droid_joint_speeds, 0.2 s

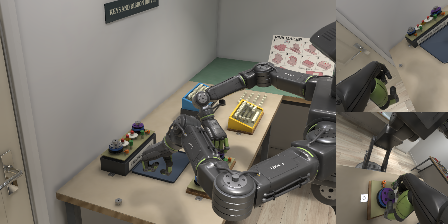R joints 89 34 -107 78 129 -84 -111, 436 -152 888, 0 0 -100, -84 55 0, 21, tips 17 21 107, 17 72 108, 7 43 74, -10 40 66, -21 39 60. L joints 84 60 -80 112 59 -74 56, 518 255 1001, 0 -1 -100, -100 -2 0, 11, tips 17 -28 106, 18 -66 108, 6 -43 74, -10 -40 66, -21 -39 59. Torso joints 424. Base. Camera 66 1184 1687, 37 -83 -41, -91 -41 0

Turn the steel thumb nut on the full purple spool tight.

[0.09, -0.54, -0.11, -0.25, -0.37, -0.88, -1.44, 0.77, 0.000, 0.000, 0.000, 0.000, 0.000, 0.000, 0.000, 0.000, 0.000, 0.000, 0.000, 0.000, 0.000, 0.000, 0.000, 0.04, 0.00, 0.02, 0.00, 0.04, -0.04, -0.02, 0.88, 0.000, 0.000, 0.000, 0.000, 0.000, 0.000, 0.000, 0.000, 0.000, 0.000, 0.000, 0.000, 0.000, 0.000, 0.000, -0.020, 0.000, 0.000, 0.00]
